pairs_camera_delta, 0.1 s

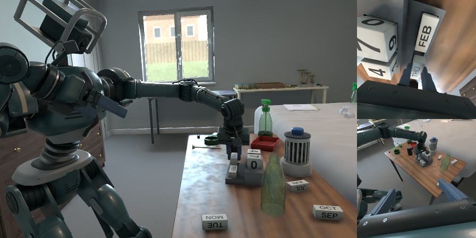R -167 -16 568, 61 39 69, 75 0 -66, 110. L 212 142 943, 14 84 53, -96 -2 29, 24. Base. Camera 401, -5 -98 -20

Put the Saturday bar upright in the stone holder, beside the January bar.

R: position x=+0 y=+0 z=+0 | L: position x=+2 y=+9 z=-1 rotation rx=-0.7 ry=+0.0 rz=+0.0 grip=-24
